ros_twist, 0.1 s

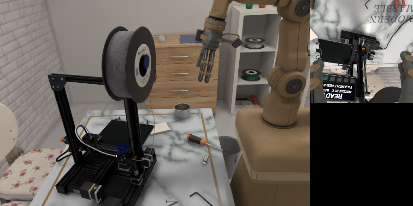R 336 51 1242, 25 3 -97, -4 100 2, 106, tips 0 -63 122, 10 62 123, -10 62 123. Camera 403 772 1527, 10 -87 -48, -99 -8 -7

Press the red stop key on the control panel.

twist: {linear: {x: 0.139, y: -0.076, z: -0.058}, angular: {x: 0.06, y: -0.66, z: 0.08}}
gripper: {position: 0.106}
thumb: {thumb_x: 0.000, thumb_y: 0.000, thumb_z: 0.000}
index: {index_x: 0.000, index_y: 0.000, index_z: 0.000}
middle: {middle_x: 0.000, middle_y: 0.000, middle_z: 0.000}
